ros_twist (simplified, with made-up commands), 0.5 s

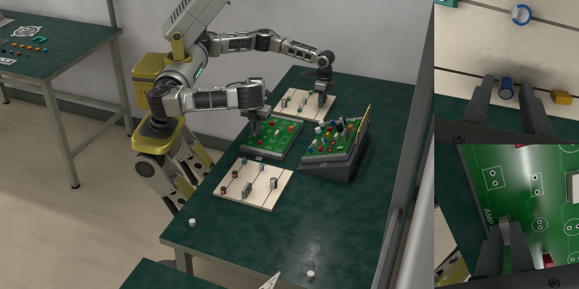R 314 58 820, 0 0 -100, 98 -20 0, 10. L 551 337 812, 0 0 -100, 20 98 0, 31. Base. Camera 628 -1536 1936, -23 78 -59, 97 25 -5

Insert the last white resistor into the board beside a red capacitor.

right_twist: {linear: {x: 0.000, y: 0.000, z: -0.001}, angular: {x: 0.00, y: 0.00, z: 0.00}}
right_gripper: {position: 0.025}
left_twist: {linear: {x: -0.001, y: 0.001, z: -0.001}, angular: {x: 0.00, y: 0.00, z: 0.00}}
left_gripper: {position: 0.000}
cmd_vel: {linear: {x: 0.000, y: 0.000}, angular: {z: 0.000}}
